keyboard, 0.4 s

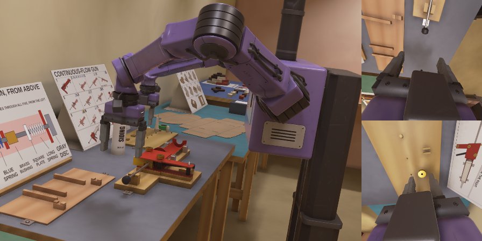R -103 430 1906, 1 100 0, -97 1 23, 38. L -117 347 1175, 1 100 1, 96 0 -28, 87. Base. Camera 492, 2 21 98, 99 -12 0

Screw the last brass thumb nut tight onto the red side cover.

R> f2
